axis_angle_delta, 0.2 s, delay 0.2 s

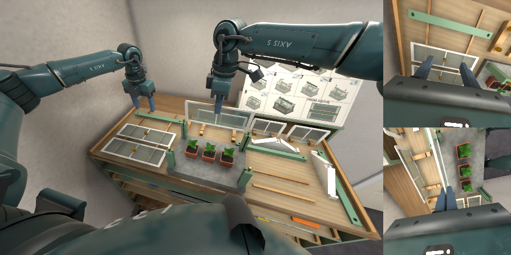R 486 37 220, 0 0 -100, -100 1 0, 2. L 514 348 148, 0 0 -100, 0 -100 0, 64. Base. Camera 108 22 491, 69 20 -70, 27 -96 0

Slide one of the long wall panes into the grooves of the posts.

right position: 0.0 0.0 -0.9; gripper: 0.0
left position: 0.0 0.0 0.0
base: 0.0 0.0 0.0
